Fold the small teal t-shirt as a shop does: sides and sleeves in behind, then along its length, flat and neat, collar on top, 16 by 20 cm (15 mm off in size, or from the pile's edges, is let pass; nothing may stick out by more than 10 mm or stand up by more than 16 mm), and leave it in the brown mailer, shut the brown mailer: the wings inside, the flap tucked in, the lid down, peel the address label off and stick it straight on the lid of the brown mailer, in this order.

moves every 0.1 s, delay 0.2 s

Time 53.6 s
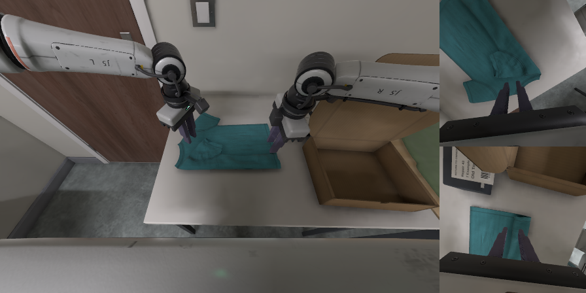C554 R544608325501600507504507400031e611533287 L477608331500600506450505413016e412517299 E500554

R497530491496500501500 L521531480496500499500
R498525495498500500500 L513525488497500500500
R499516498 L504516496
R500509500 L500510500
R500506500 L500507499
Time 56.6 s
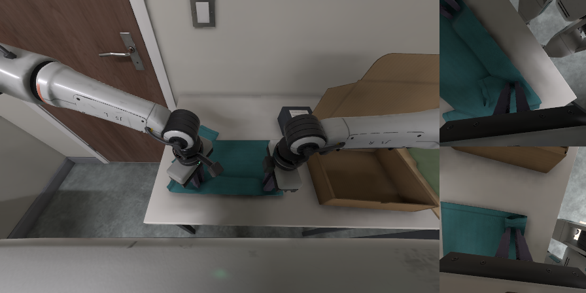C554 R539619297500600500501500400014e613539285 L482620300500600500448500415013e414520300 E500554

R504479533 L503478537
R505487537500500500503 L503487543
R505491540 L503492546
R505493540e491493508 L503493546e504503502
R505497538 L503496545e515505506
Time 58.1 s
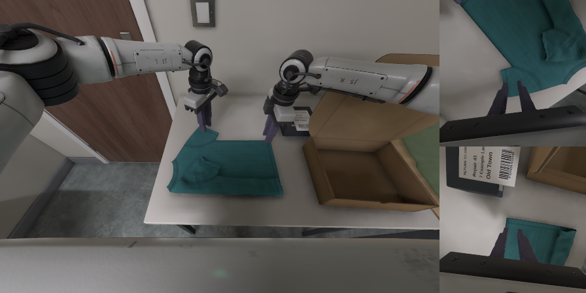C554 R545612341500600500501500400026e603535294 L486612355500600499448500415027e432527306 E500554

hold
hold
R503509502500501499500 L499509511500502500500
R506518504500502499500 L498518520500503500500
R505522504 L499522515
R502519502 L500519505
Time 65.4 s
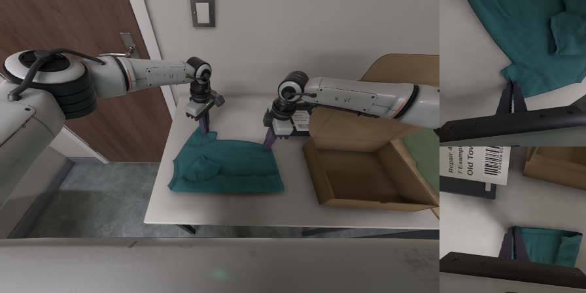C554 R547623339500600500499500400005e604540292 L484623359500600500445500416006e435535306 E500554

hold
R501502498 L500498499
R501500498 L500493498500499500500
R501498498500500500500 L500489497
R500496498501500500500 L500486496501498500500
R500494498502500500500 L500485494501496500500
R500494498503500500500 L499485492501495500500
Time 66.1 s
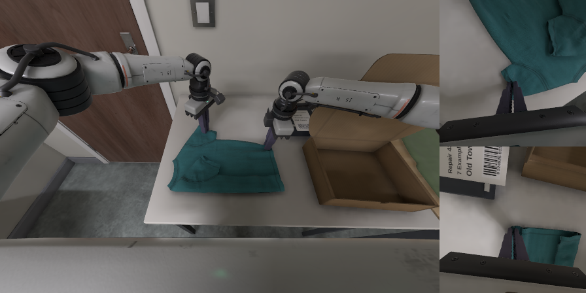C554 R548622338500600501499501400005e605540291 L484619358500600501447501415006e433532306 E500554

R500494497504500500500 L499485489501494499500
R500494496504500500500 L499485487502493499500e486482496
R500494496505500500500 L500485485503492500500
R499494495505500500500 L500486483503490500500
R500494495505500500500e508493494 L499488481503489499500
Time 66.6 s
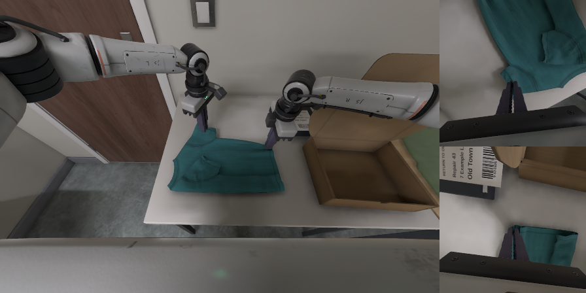C554 R548618336500600508499508400005e609538289 L484610351500600505457505410006e426523304 E500554

R500495494506500500500 L499489480504489499500
R500496493507500499500 L499490479504488499500
R500496493507500500500 L499492477504487498500
R500496493507500500500 L499494477504486498500
R500496493507501500500 L499495476504486498500
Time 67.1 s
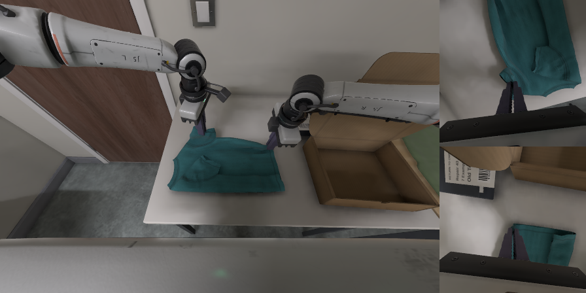C554 R547615333500598520499520402005e613535285 L483604340501599513478513403005e418514300 E500554

R500497493507501499500 L500496476504487498500
R500498492507500499500 L499498476504486497500
R500499492507500500500 L499501476504486497500e495488495
R500500493508500500500 L499502476504487497500
R500500493507500500500 L500504477503488497500
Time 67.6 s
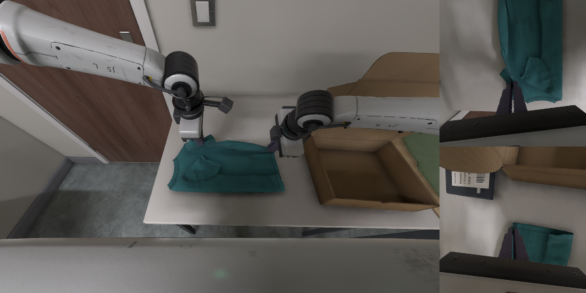C554 R548614329501594534499534406005e617536282 L483603327501598522505522403005e415508297 E500554

R500501493506500500500 L499506479503488497500
R500501494506500500500 L499507480503488497500
R500502495506500500500 L500508481503489497500
R499502495506500500500 L500510483503490497500
R499503495505500500500 L499511485503492497500
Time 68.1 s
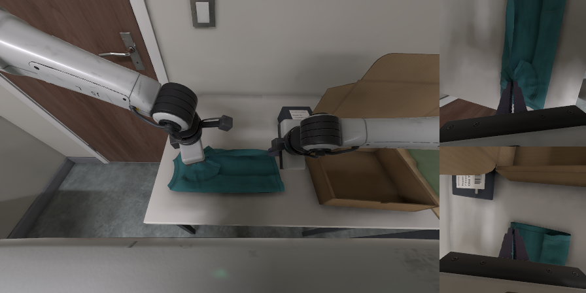C554 R547614326501589546498546411005e619538279 L483606315501596529529528408005e415507297 E500554

R500503496504501500500 L499512487503493498500
R500503497503501500500 L500513489502494498500
R500504497502500500500 L500513492501496498500
R500504498502500500500 L500511494501497499500
R500503499 L500510496e506506504
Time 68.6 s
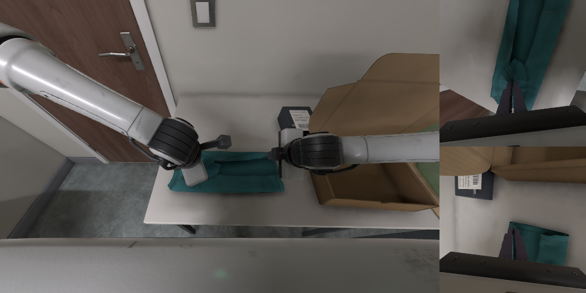C554 R547616324501585552498552415005e619541279 L482613309501594533540530413005e417511299 E500554

R500503500501500500500 L500510498500498500500e506504503
R500503500 L499509499
R500503500 L500507499
L500504500
hold
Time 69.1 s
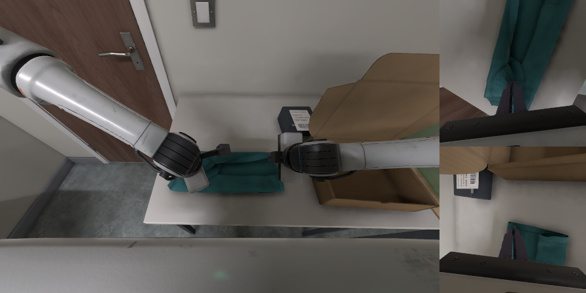C554 R547618323501585553498553415005e619542279 L482617308501594534542530414005e420514301 E500554

R500500500
hold
hold
R500500499498500500511 L500500499500500500511
R500501499496500500500 L499500499499500500500
R500501499494500500500 L499500499497500500500
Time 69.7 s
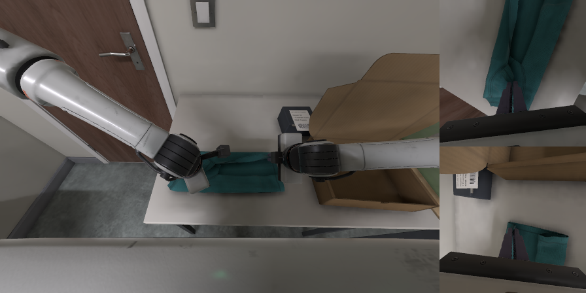C554 R547618323501585552498552415005e619542279 L482618308501594534542530414005e420515301 E500554

R500501498491500500515 L500500498495500500504
R500502496488500500500 L502501495492500500500
R500503493485500500500 L504502493490500500500
R500504490484500501500e495492505 L505502490489500500500
R499503489484500501500e496493505 L506502488488500500500
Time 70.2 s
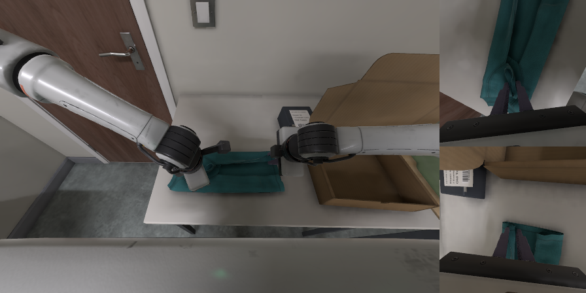C554 R547619321501595532498532405020e618539280 L483618305501598521542518411020e418515301 E500554

R499503488485500501500e496494505 L505502487488500500500
R500503488485500500500e496499505 L505502486489500500500
R500501488486500500500e495501505 L505501486490500500500
R499500488487500500500e496499505 L505501486490500501500
R500499488490500500500 L506500486492500500500
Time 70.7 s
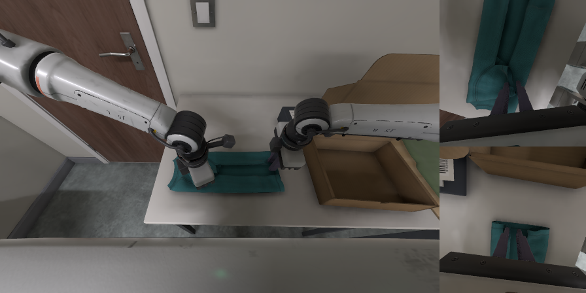C554 R547621315500600507498507400020e615538283 L486620299500600502542501409020e419518301 E500554

R500496488494500500504 L505497486495500500504
R500487490497498500500 L503488489497498500500
R500479493499495500509 L501480493498496500509
R500477495501491500500 L494476503499494501500e491484494
R501478494502487500514 L488477512501492501505e485483491
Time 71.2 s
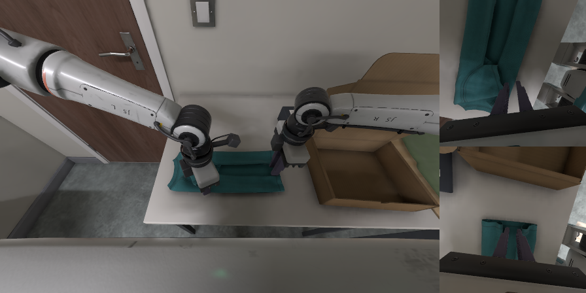C554 R547615310500600497501497400020e615535283 L488614292500600492544493411029e419517301 E500554

R502479494502486500500 L485477517502491501500
R502480494502485500504 L484478518502490501503
R501484494501485501500 L483483521502490500500
R502488494500485500503 L482489522502490500504
R502490494500485500500 L481491523503489501500
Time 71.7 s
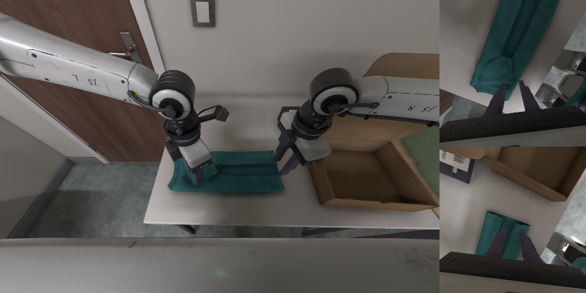C554 R548604306500600500527500404038e618530280 L480602301500600495559496419037e409510296 E500554

R501491494500484500503 L481491524503489501503
R502491494499485500500 L481491523502490501500
R502491495499485500500 L481491523502489500500
R502493495500485500500 L482493524502489500500
R501495494500485500500e502495497 L484495524501489501500e494497496
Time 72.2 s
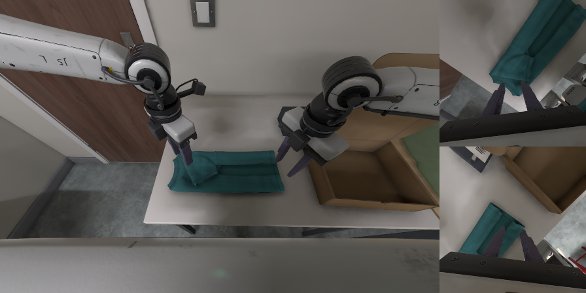C554 R549598303500600500556500417044e620529278 L469597315501600500576499435044e401509291 E500554

R502496494500485500500 L484496523500489501500e496498497
R502497494500485500503 L484496523500489500503e496500497
R502497494500485500500 L483497523500488500500
R502496495500485500500 L483496523500488500500
R501497496500486500500 L486497519501489500500
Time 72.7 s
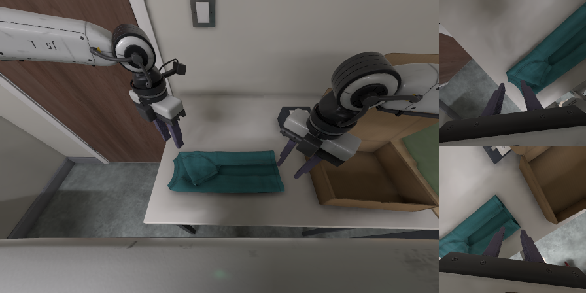C554 R550596299500600500577501437047e621528276 L460595328500600500588499453047e398509289 E500554

R500498496500488499500 L489499513501490501500
L493500507500493501500
R500500500500498500500
L500500500
hold
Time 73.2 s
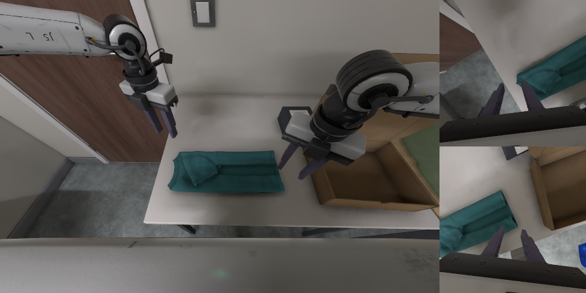C554 R550595298500600501586500448047e622527275 L456594333500600500593500464047e397510289 E500554

hold
B500500501
B500500511
B500500528
R498500500 L499500500 B500500543
L498500500 B500500548
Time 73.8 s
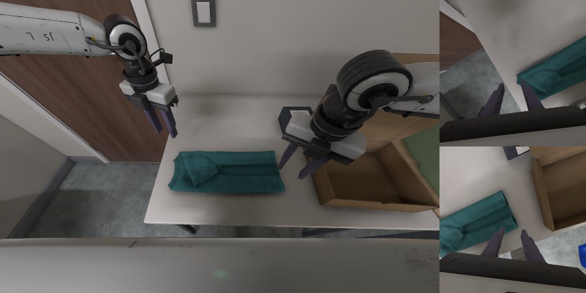C554 R550596298500600500586500448047e621528275 L456594332500600500593500464047e397509289 E500554

B500500542
B500500525
L501500500
R502500500 L502500500
hold
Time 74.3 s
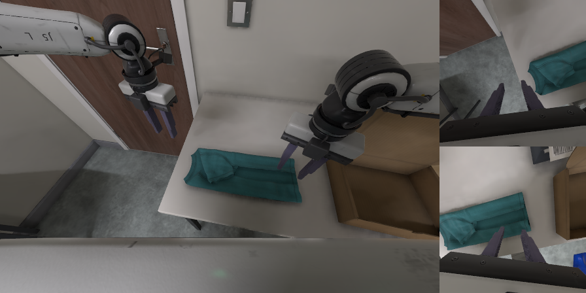C554 R550596298500600500586500448047e622527276 L456594332500600500593500464047e397509289 E500554

hold
hold
R479503499500497499500 L509504501498499500500
R458505499500494499500 L519509503497497499500
R448506500501492499500 L522512504496496499500
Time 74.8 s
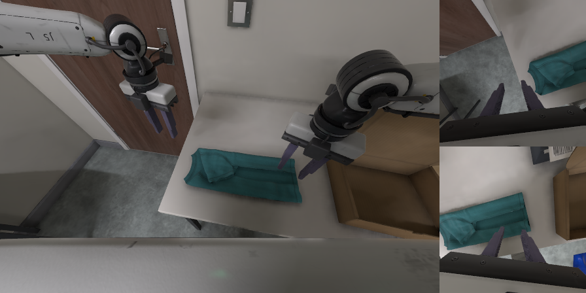C554 R547596298500600501586500450047e619527279 L457595333500600499593500464047e398510290 E500554

R449506499501492499500 L522510503497496499500
R450506498501493499500e450497533 L522509502497497499500
R450506498501493499500 L522510503497497498500
R449506499501492499500 L521511503496496498500
R449507500501492499500 L521511502496496499500
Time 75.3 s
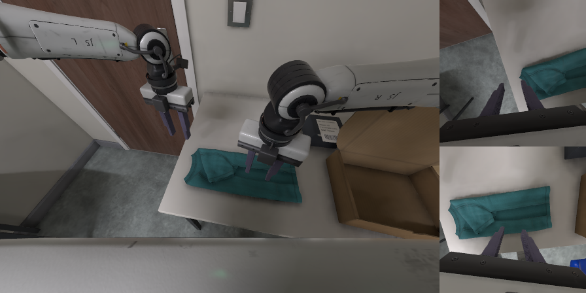C554 R519599297504600502593497462047e592526299 L469600334502600492596496471047e409514297 E500554

R450511503500493499500 L517512499498496499500
R451517506500494499500 L513514496500496499500
R451520507500494499500 L509515495500496499500
R452520507499494499500 L509516494500496499500
R452520508499494499500 L510516494500496500500
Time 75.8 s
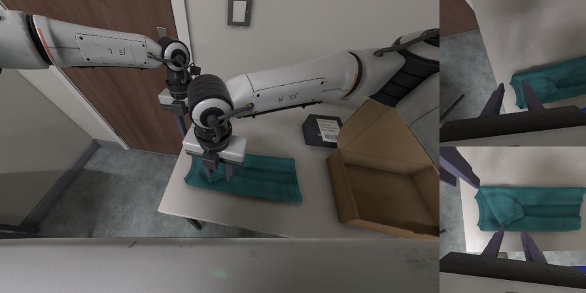C554 R492606299507600502596494474047e562530306 L478607333505599488597493479047e416518301 E500554

R455518508500494500500 L509514494500497500500e507502503
R472511505 L506509496
hold
R500501502
hold
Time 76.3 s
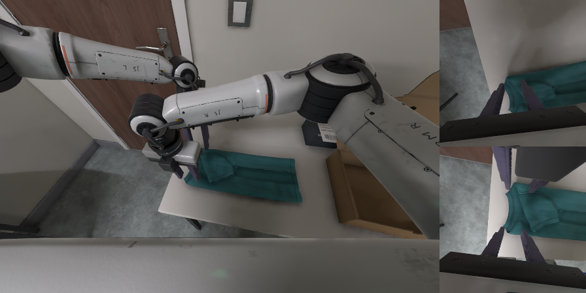C554 R474613301509600502598492482047e543536304 L481614331505599488598493483047e418520302 E500554

hold
hold
R502508500500499500503 L500508500
R503516500 L501516500
R502518500500500500500 L501518500
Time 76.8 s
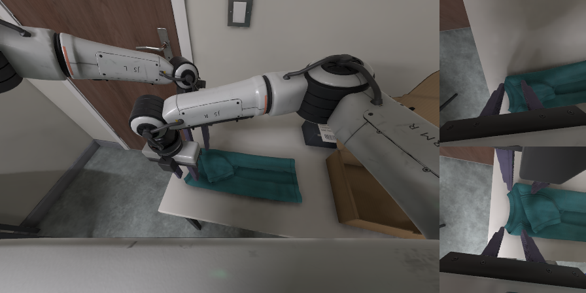C554 R474615302508600502598493482047e544536304 L481615331505599489598493483047e418521302 E500554

R501515500 L500514500
R500510500 L500510500
R500507500 L500508501
R500505499 L500506501
R500504499 L500503500
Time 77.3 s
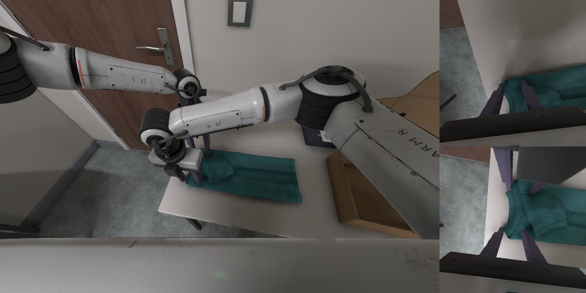C554 R475622302508600502598493482050e544540304 L482622331505599488598493483047e419525303 E500554

hold
L499502499
hold
hold
R501503499500500500495 L500502500500500500496
R502503499500500499490 L501502499500499500490
